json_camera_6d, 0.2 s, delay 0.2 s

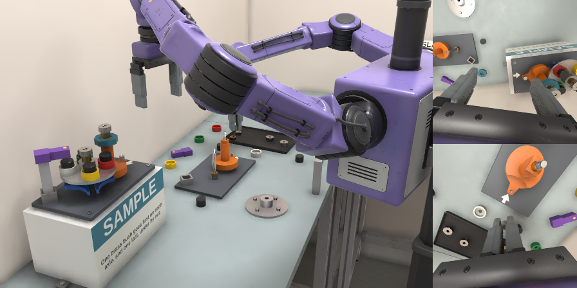R 58 -56 1459, 1 91 41, -97 11 -22, 10. L -126 -107 1056, 2 92 40, -66 31 -69, 94. Base. Camera 653, -1 -91 -41
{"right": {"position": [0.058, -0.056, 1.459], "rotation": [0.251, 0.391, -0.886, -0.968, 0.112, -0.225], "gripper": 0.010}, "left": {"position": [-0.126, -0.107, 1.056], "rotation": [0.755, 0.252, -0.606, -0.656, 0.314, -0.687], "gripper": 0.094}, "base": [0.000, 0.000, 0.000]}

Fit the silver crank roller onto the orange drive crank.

{"right": {"position": [0.047, -0.009, 1.431], "rotation": [0.242, 0.393, -0.887, -0.970, 0.107, -0.217], "gripper": 0.000}, "left": {"position": [-0.126, -0.107, 1.056], "rotation": [0.755, 0.252, -0.606, -0.656, 0.314, -0.687], "gripper": 0.094}, "base": [0.000, 0.000, 0.000]}
